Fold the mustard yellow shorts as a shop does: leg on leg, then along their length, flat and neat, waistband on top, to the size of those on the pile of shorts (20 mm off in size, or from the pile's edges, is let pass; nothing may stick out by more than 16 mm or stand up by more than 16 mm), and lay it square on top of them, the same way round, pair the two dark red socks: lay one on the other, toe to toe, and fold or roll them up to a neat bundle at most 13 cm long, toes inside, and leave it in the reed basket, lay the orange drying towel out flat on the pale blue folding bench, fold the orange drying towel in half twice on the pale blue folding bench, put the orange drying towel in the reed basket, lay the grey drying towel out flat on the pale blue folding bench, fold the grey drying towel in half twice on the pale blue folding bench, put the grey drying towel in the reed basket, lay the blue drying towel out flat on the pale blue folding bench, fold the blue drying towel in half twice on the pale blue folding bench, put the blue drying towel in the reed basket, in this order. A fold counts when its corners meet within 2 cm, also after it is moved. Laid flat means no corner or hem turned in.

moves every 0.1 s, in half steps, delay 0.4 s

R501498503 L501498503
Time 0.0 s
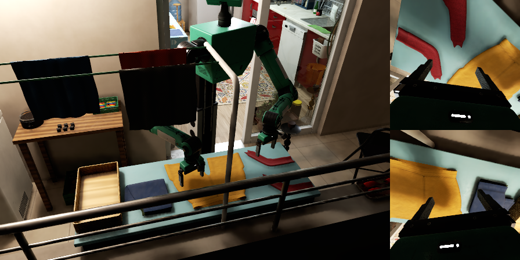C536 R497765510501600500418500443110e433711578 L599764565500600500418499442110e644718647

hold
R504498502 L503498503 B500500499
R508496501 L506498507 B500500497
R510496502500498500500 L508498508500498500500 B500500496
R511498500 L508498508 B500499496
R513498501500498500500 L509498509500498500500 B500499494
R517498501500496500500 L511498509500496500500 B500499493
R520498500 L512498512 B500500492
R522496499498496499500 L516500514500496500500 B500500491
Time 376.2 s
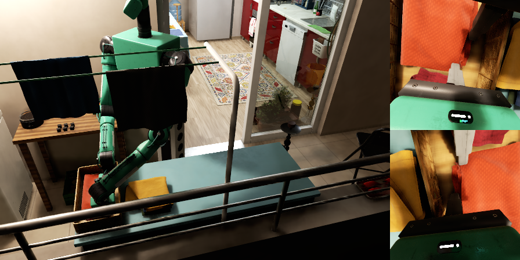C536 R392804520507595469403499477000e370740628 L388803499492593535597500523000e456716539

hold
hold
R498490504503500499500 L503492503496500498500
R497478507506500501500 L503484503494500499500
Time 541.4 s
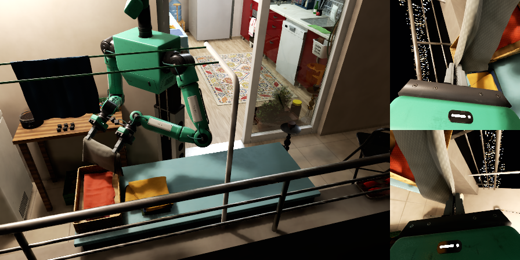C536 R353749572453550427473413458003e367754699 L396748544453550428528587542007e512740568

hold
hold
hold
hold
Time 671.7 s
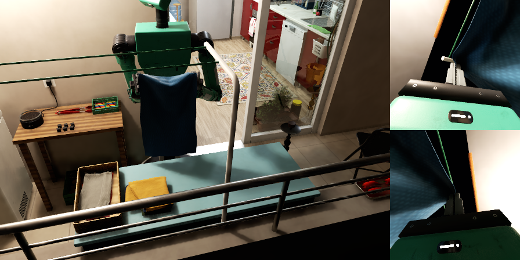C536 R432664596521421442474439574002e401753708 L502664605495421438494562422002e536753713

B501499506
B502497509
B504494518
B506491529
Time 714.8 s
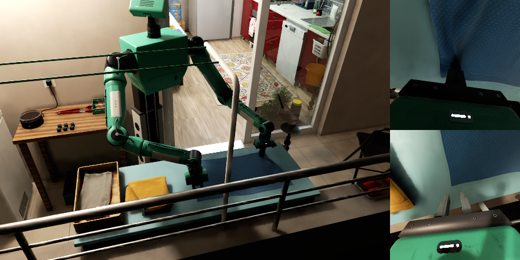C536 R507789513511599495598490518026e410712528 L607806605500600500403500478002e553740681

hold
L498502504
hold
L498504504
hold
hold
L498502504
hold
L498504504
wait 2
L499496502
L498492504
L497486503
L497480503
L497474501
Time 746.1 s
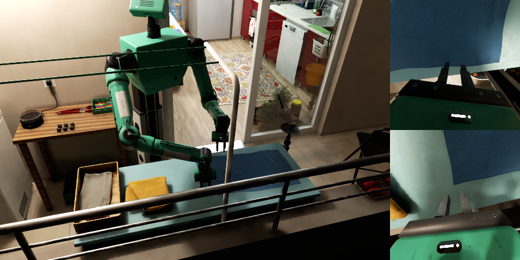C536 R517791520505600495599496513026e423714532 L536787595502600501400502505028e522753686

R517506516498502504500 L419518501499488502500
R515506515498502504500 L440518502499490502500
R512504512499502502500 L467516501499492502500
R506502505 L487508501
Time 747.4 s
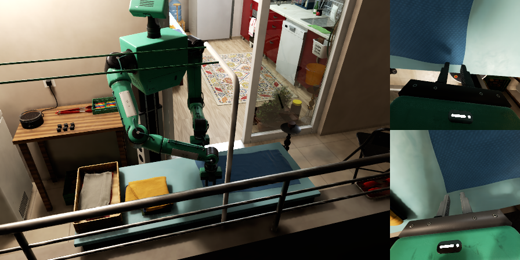C536 R523794525501600495599499510026e432715536 L509794595500600500401500485028e502756687

hold
R500504504 L498506504500496500500
R500510504 L499514506501494498500
R499518506499500502500 L499524508501494498500
R498526505 L497530507500492500500
R498530504 L498532505
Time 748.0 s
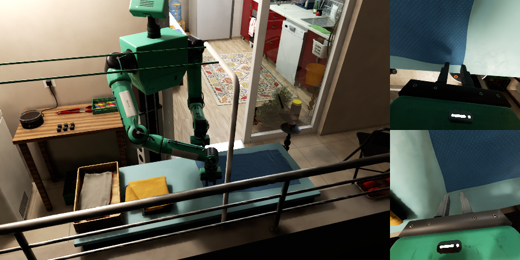C536 R522795525501600495599499510026e432715537 L509794595500600499401500485028e502756687

R500530500 L499530502
R500522500 L499524502
R497512501 L499514502
R497504501 L499504502
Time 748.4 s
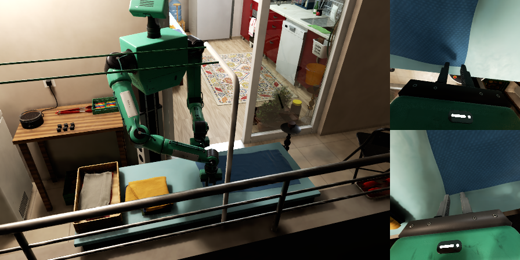C536 R523799526500600494599500510026e433716538 L509799596500600500402500480028e501756689

hold
R499498502
hold
hold
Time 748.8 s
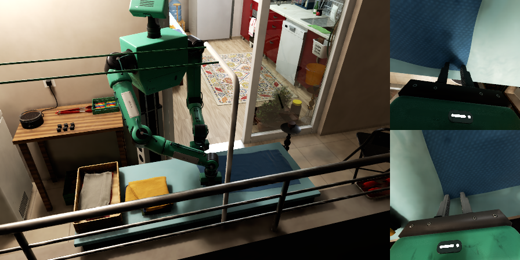C536 R523804526500600494599500510026e435718541 L509804596500600500402500479028e500756689

R499500502 L499500502
L499502502
R499500502 L499504502
R499500502 L499504502
R497502501 L499502502
L499502502
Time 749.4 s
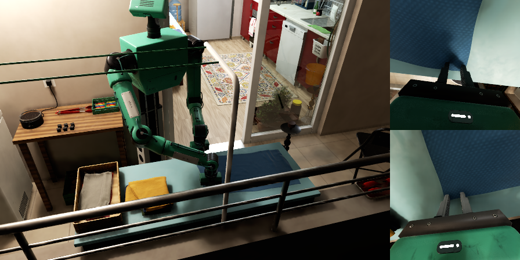C536 R523805526500600494599500510026e435718541 L509805596500600500402500479028e500756689

L499504502
R499500502
hold
hold
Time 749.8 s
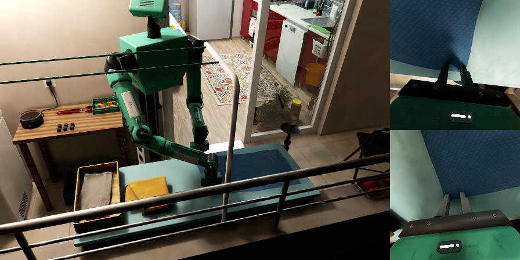C536 R523805526500600494599500510026e435718541 L509806596500600500402500479028e500756690

hold
hold
R500500500 L499502502
R500502500500500500493 L499502502500500500490
L499502502500500500490
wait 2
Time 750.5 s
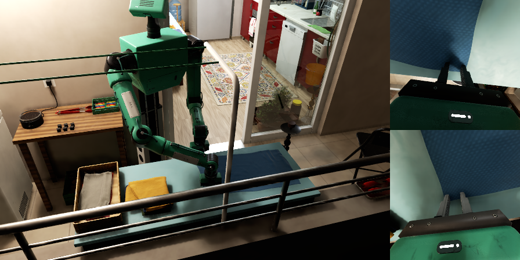C536 R522806526500600494599500510026e435719541 L509806596500600500402500479028e500756690

R497502501500500500493 L499502502501500498494
hold
hold
R497504501
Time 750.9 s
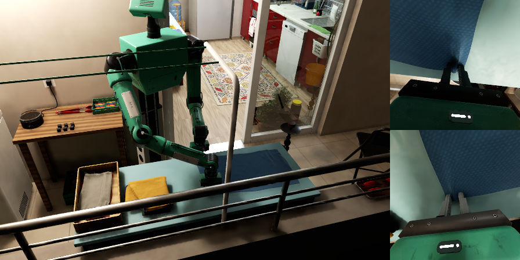C536 R523806526500600495599500510019e435719541 L509806596500600500402500479018e500756690

R497504501500500500495 L501504503500500500495
R497502501
R497502501500500500503 L501502503
hold
R497504501499500502495
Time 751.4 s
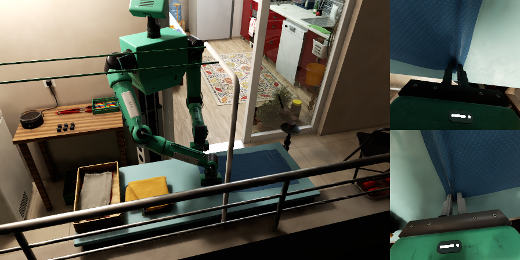C536 R523806526501600495599500510012e435719541 L509806596500600500402500479013e500756689

hold
R497502501
hold
hold
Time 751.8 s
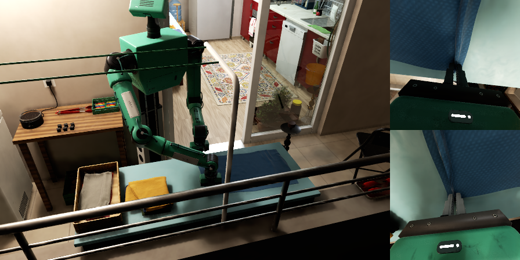C536 R523806526501600495599500510007e435719541 L509806596500600500402500479008e500756690

hold
hold
R499504502
L499504502
hold
R499502502 L499502502
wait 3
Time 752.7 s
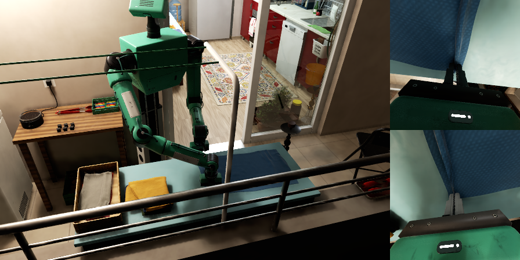C536 R523806526500600495599501510002e436719542 L509806596500600500402500479008e500756690

hold
hold
hold
hold
hold
hold
R497504501
hold
R499502502
hold
hold
hold
hold
hold
hold
hold
R497504501
hold
R499502502
hold
hold
hold
hold
hold
hold
R497504501
hold
R499502502
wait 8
R497504501
hold
hold
hold
R497500501 L500500500
R497496501501498498500 L498496499
R497492501 L496492498
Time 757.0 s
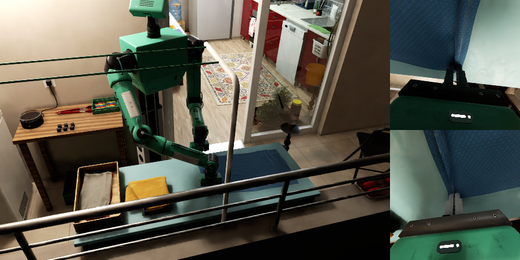C536 R523806526500600495599500510002e436719541 L509806596500600500402500479008e500756689

R496486500499498497500 L495486498501500498500
R496484498498496499500 L495484498
R495484498498496499500 L493486497
R496484498 L493486497
R496486498 L495486496
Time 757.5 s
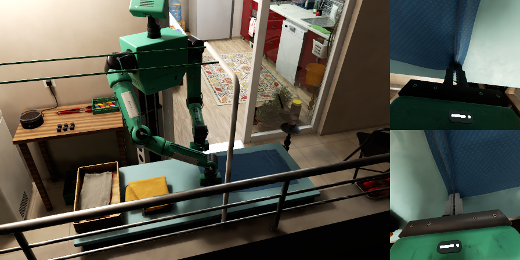C536 R522805526501600495599499511002e434719541 L508805596500600500402500479008e500756689

R498490499 L496490498501500498500
R498492499498498499500 L497494501
L497496501
hold
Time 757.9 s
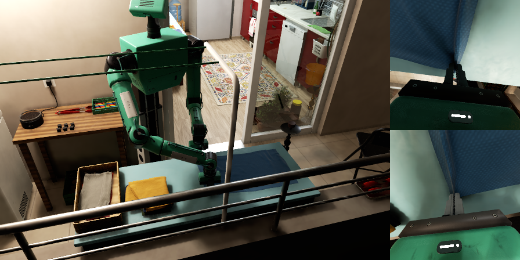C536 R522802525502600494599499513002e432718539 L507802595501600501402501479008e500756688

hold
hold
hold
Le525498498
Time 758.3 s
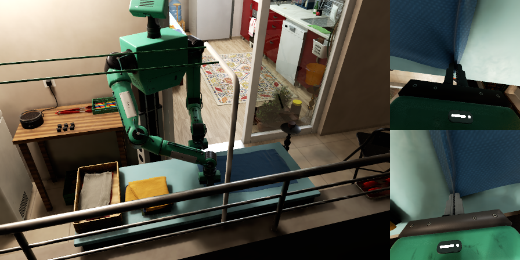C536 R521801524502600493599498514002e431717538 L507801594502600501402502479008e499756687

Le564496500
L502498501e589492498
Le595488494
Le593482489
Le592478486
Le590474481
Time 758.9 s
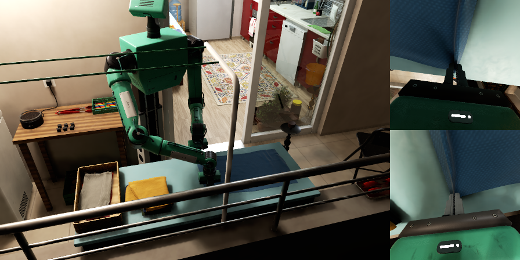C536 R521801524503600493599498514002e431717538 L507801594502600501402502479008e511755687

Le585470476
Le580466472
Le577464469
Le575460465
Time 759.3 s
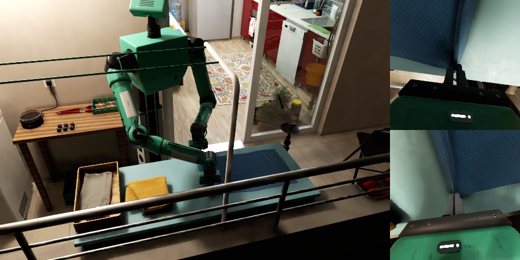C536 R522801524502600493599499514002e431717538 L507800594502600501402502479008e531751684

Le569456463
Le564454460
Le561452457
L500500500e558448453
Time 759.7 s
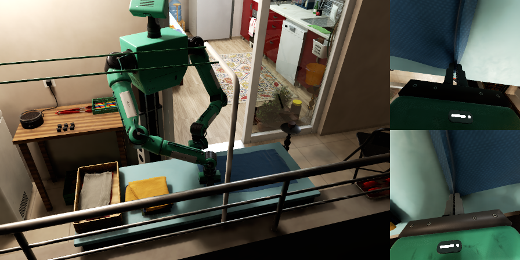C536 R522801524502600493599499514002e431717538 L507801594502600501402502479008e544745679

Le552446451
Le546444450
Le541444448
R494496499 L494496499e528454451
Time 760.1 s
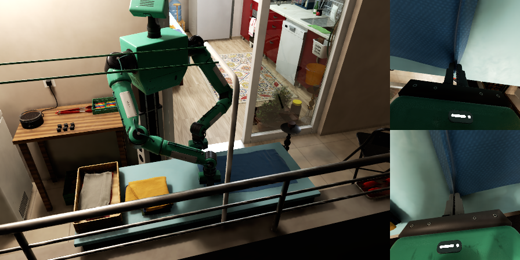C536 R522801524502600493599499514002e431717538 L507801594502600501402502479008e558735671

R487492494499496497500 L485490494500500500500e507478464
R479484488500494496500 L475484487499500497500e491498472
R471478483499492497500 L467480481e482506468
R467474481497492497500 L460476478500500496500e477506463
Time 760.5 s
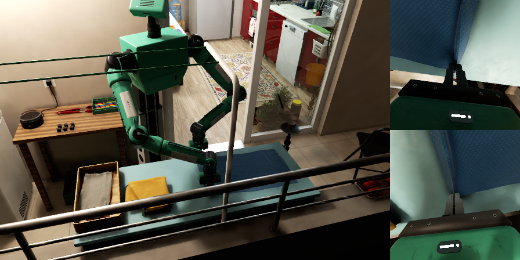C536 R522801524502600493599499514002e431717538 L507801594502600501402502479008e568723660

R465472480497492497500 L461472478500498496500e476504461
R465470480497494497500 L463470479
R467468481496496498500 L462468481
R470466484496498500500 L463466484
